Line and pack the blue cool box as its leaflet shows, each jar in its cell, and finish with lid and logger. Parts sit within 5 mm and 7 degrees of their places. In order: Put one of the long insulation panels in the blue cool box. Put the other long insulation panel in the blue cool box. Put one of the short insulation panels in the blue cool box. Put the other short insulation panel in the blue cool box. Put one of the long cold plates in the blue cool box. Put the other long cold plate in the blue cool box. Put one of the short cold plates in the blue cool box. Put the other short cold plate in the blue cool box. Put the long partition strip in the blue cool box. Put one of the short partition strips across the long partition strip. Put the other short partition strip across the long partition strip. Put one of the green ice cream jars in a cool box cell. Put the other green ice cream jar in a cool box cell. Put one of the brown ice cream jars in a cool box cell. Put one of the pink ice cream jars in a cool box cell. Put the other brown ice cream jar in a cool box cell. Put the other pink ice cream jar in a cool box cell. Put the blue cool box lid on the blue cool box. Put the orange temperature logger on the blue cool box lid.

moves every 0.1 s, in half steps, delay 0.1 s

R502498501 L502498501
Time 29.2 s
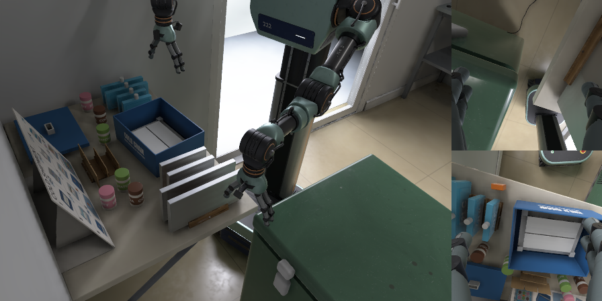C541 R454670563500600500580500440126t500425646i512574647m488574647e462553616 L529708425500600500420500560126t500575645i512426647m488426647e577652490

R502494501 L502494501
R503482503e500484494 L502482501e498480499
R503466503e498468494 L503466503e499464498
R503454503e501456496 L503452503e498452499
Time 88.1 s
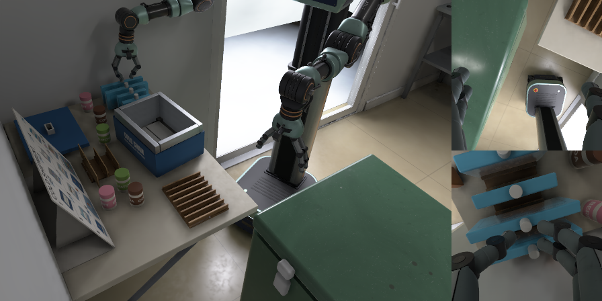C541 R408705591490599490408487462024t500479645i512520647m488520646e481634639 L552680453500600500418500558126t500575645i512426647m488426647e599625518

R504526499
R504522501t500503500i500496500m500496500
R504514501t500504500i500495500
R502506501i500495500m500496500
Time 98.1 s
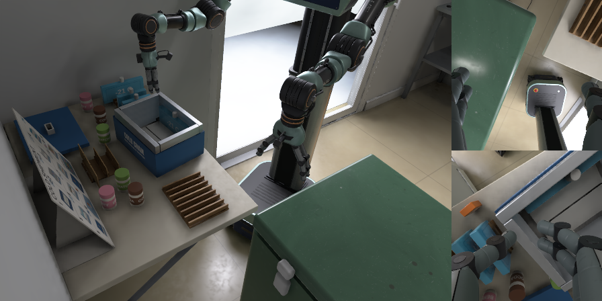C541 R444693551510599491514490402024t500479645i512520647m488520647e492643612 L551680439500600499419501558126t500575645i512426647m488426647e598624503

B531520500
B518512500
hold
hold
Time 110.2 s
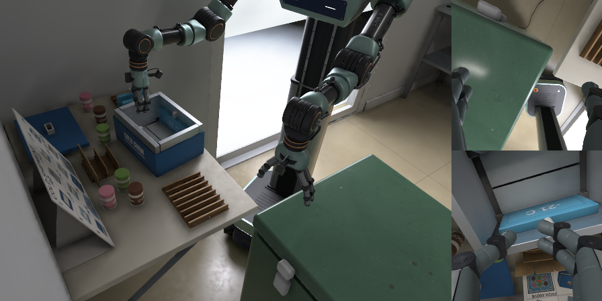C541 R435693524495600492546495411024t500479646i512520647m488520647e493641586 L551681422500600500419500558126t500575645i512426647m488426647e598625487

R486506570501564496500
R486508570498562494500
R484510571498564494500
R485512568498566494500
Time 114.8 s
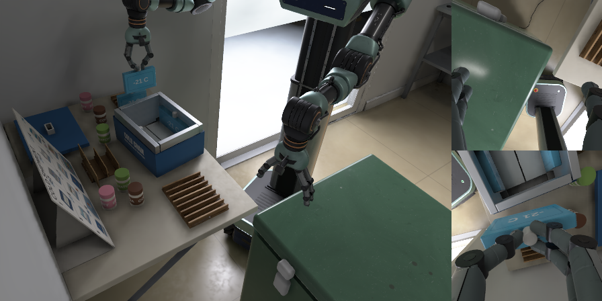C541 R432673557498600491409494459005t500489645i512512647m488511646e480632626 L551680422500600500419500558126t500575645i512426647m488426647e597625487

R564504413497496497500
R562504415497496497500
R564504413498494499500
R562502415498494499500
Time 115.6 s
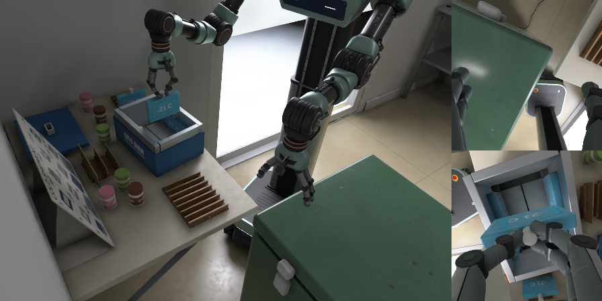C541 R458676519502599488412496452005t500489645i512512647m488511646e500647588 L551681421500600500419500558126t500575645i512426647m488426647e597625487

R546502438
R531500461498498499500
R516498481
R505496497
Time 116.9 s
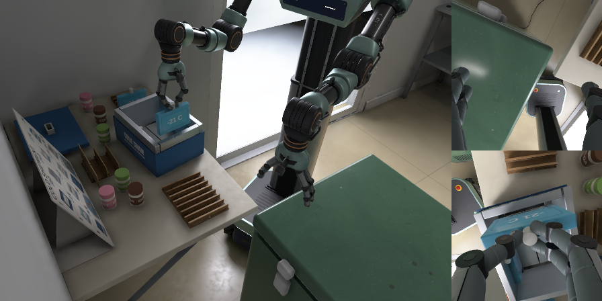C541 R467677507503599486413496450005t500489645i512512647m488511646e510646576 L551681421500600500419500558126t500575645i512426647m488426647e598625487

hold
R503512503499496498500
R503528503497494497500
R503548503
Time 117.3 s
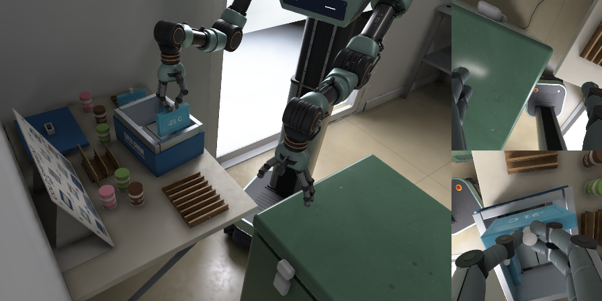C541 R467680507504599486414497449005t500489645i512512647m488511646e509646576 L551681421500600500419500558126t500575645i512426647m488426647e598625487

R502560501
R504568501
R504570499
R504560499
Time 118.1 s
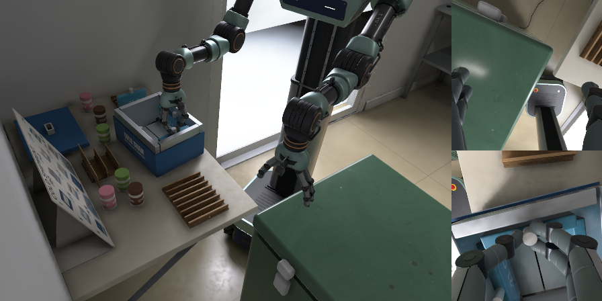C541 R468704506505599485415497448005t500489645i512512647m488511646e512649579 L551681421500600500419500558126t500575645i512426647m488426647e598625487

R502516501
R501512502
R501510502
R501504504
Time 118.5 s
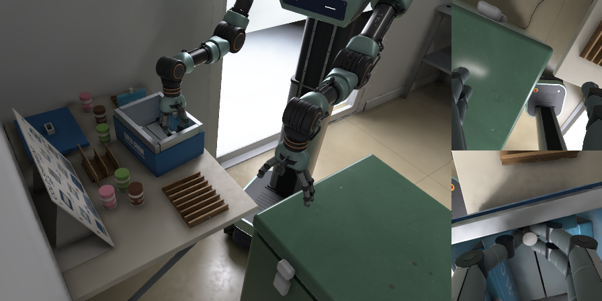C541 R468708506505599485415497448005t500489645i512512647m488511646e513649579 L551681421500600500419500558126t500575645i512426647m488426647e598625487

hold
hold
R501498502t500506498i500494498m500496499
R501500502t500501500i500499500m500499500
Rt500498500i500502500m500502500
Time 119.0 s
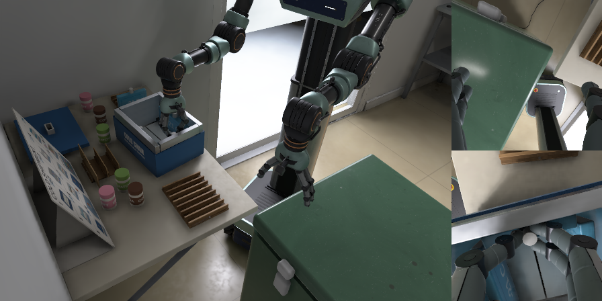C541 R468709506505599485415496448006t500488646i512512647m488511646e513649579 L551681421500600500419500558126t500575645i512426647m488426647e598625487

R502494501t500497500i500503500m500503500
R501474504t500496500i500504500m500504500
R498454507t500492500i500507500m500508500
R480448532503496503500i500506499m500506500
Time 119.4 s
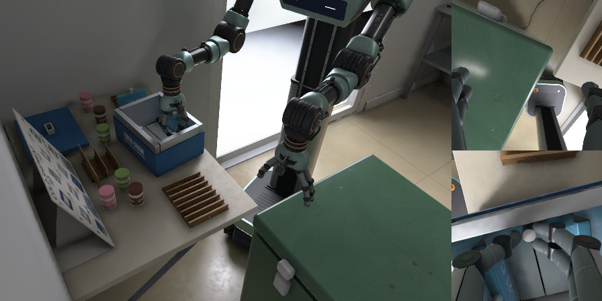C541 R467705506505599485415496448013t500485646i512516647m488515646e513649579 L551681421500600500419500558126t500575645i512426647m488426647e597625487

R461452562505492505500i500504499m500504500
R448468582505490503500
R443484588505492503500
R441494588505492503500
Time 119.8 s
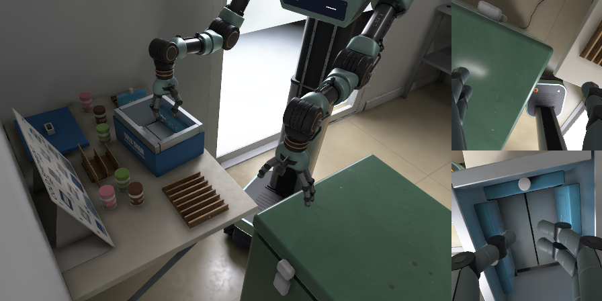C541 R458697519503599489418496443024t500479646i512520646m488520646e507649587 L551681421500600500419500558126t500575645i512426647m488426647e598625487

R442496586503492503500
R443496588503492505500
R443498588505492505500
R443498588505492505500
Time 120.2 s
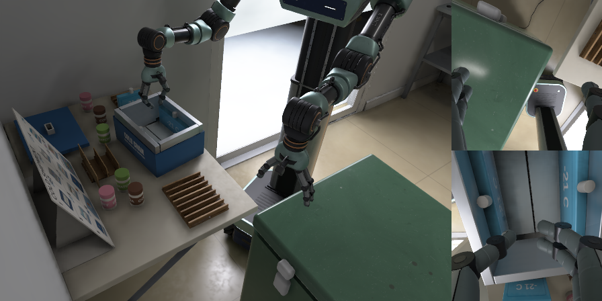C541 R445697538500600491421495439024t500479646i512520646m488520646e498648602 L551681422500600500419500558126t500575645i512426647m488426647e597625487

R443498588505492505500
R443498588505492505500
R442498586503492505500
R443498588503492505500
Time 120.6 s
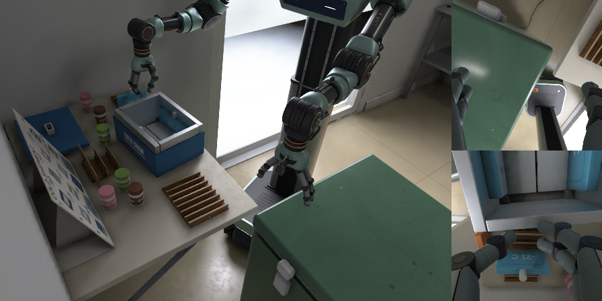C541 R432697556497600495425495434024t500479646i512520646m488520646e489642616 L551681422500600500419500558126t500575645i512426647m488426647e598625487

R446498585503492505500
R446504585503492505500
R450510577503492505500
R464518559503494505500
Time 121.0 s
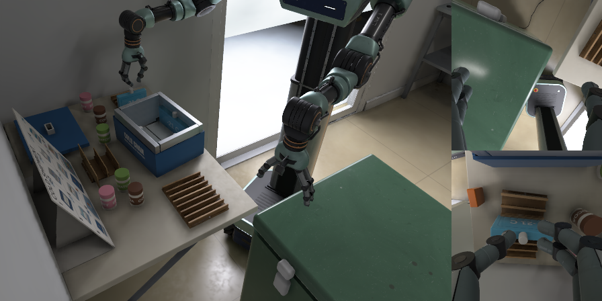C541 R419698575494600497430494429024t500479646i512520646m488520646e483635628 L551680422500600500419500558126t500575645i512426647m488426647e597625487

R480522534503496503500
R493514514
hold
R504498501
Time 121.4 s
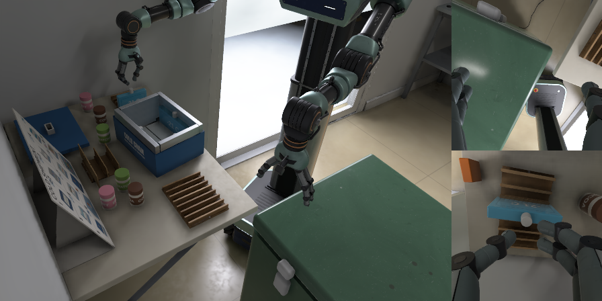C541 R415702581493600499432494427024t500479646i512520646m488520646e482633630 L551681422500600500419500558126t500575645i512426647m488426647e597625487

hold
hold
R502496501
hold
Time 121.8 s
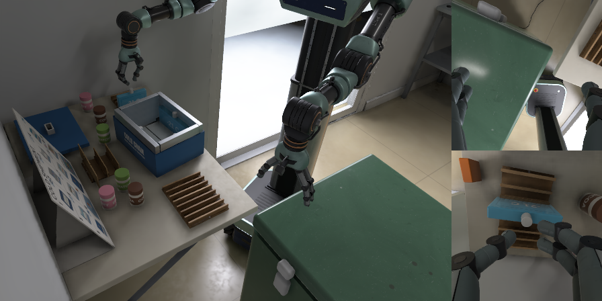C541 R415702581492600499432494427024t500479646i512520646m488520646e482633630 L551680422500600500419500558126t500575645i512426647m488426647e597625487

R504494499
hold
hold
hold
R504514501
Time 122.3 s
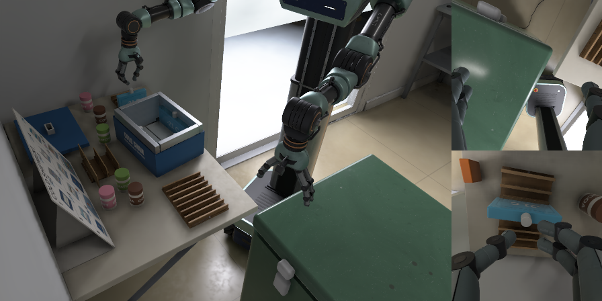C541 R415702581492600499432494427024t500479646i512520646m488520646e482633630 L551681422500600500419500558126t500575645i512426647m488426647e597625487

R504530501
R504534499
R504530499501500502500
R504528499
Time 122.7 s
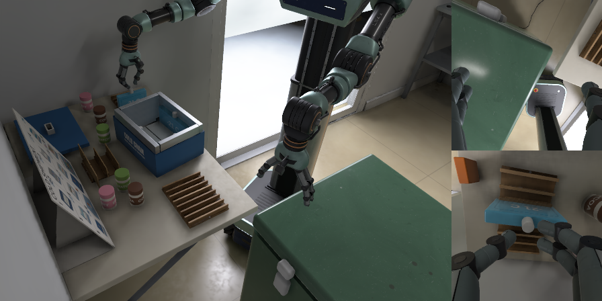C541 R415707581493600499432494427024t500479646i512520646m488520646e484635628 L551680422500600500419500558126t500575645i512426647m488426647e597625487

R504524501t500505500i500496500m500496500
R504514501t500506500m500495500
R502508501i500495500
Rt500506500i500495500m500495500
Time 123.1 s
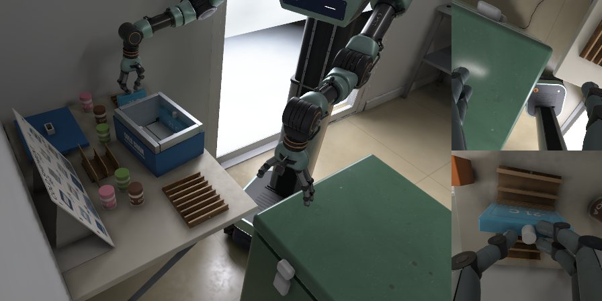C541 R415713581492600499432494427019t500482646i512518646m488517647e485637625 L551681422500600500419500558126t500575645i512426647m488426647e597625487

Rt500505500i500495500m500495500
Rt500505500i500495500m500495500
Ri500499500m500499500
Rt500505498i500497499m500497499
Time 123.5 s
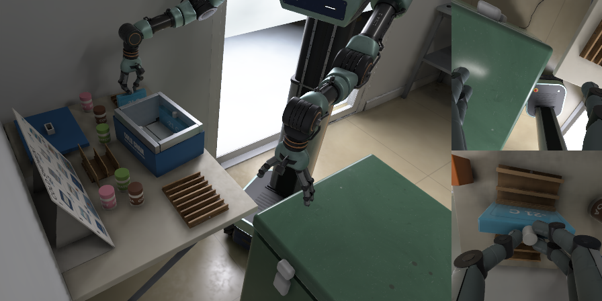C541 R415713581492600499432494427009t500487646i512514647m488513647e485637625 L551681422500600500419500558126t500575645i512426647m488426647e597625487

Rt500509496i500493497m500493497
Rt500513493i500490495m500489495
Ri500490496
Rt500512495i500490496m500490496
hold
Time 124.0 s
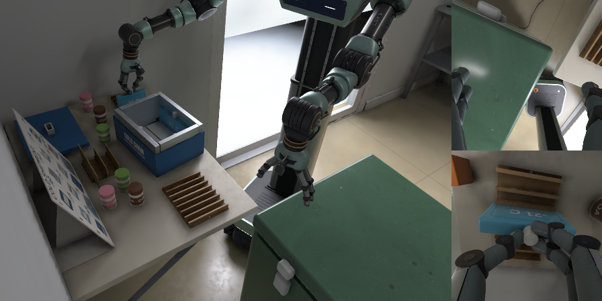C541 R415713581492600499432494427006t500490645i512513646m488512646e485637625 L551680422500600500419500558126t500575645i512426647m488426647e597625487

R504492501
R504472501
R504444499
R508414492
R513396480
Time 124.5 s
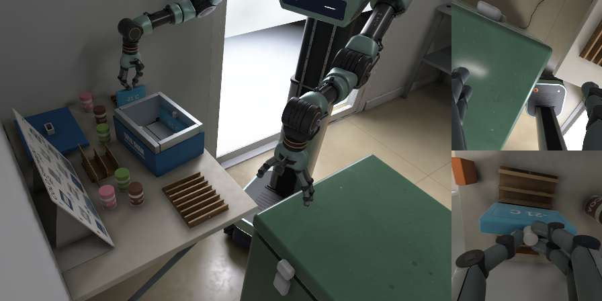C541 R415706581492600499432494427006t500489645i512513646m488512646e484635627 L551681422500600500419500558126t500575645i512426647m488426647e597625487

R523394461502496501500
R533404444502492501500
R540418427504492501500
R543430420505492503500
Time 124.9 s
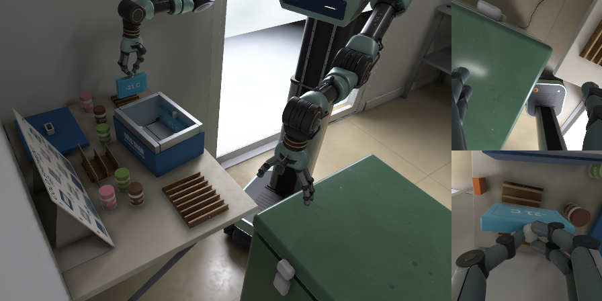C541 R420685571491600500435494425005t500490645i512513646m488511646e481632630 L551680422500600500419500558126t500575645i512426647m488426647e598625487

R547438413503492503500
R549444412503492503500
R550462410505490503500
R549482412505490503500
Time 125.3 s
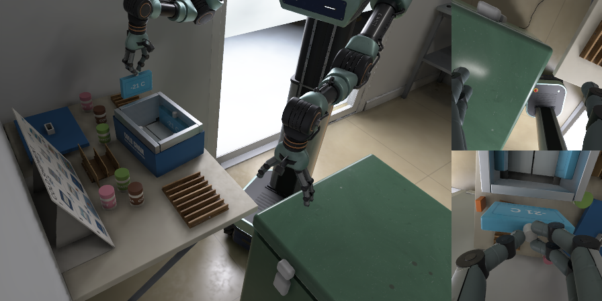C541 R430674553488599503439495421005t500490645i512513646m488511646e483637614 L551681422500600500419500558126t500575645i512426647m488426647e597625487

R534510441503494503500
R519528472
R507524496
hold
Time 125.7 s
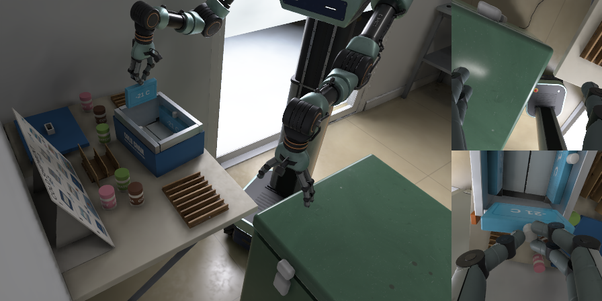C541 R436677542487599505442496418005t500490645i512513646m488511646e490642599 L551681421500600500419500558126t500575645i512426647m488426647e597625487

hold
R502496501
hold
hold
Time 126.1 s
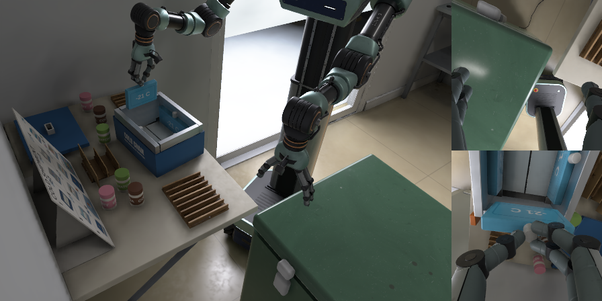C541 R435677542487599504442496418005t500490645i512513646m488511646e491643599 L551680422500600500419500558126t500575645i512426647m488426647e598625487

R504496499
hold
hold
hold
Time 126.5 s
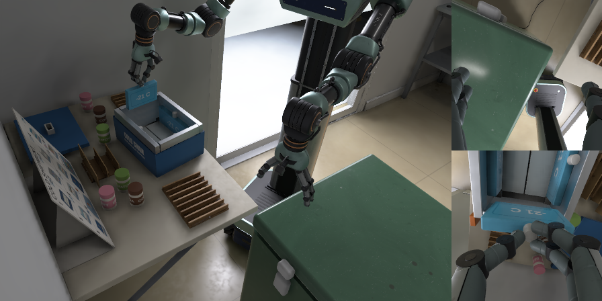C541 R436677542487599504442496418005t500490645i512513646m488511646e491643599 L551681421500600500419500558126t500575645i512426647m488426647e598625487

R503510503
R503528505500502500500
R502546508
R502558506
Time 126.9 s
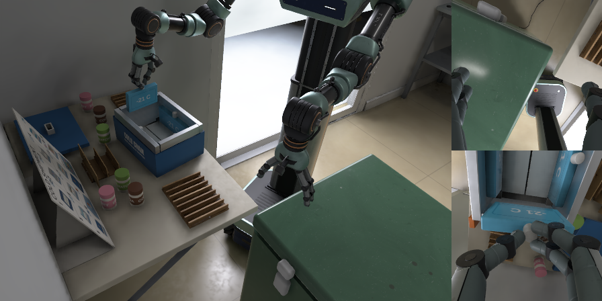C541 R435682542487599504442496419005t500490645i512513646m488511646e492644600 L551681422500600500419500558126t500575645i512426647m488426647e598625487

R501564504
R501566504
R501554504
R501542504
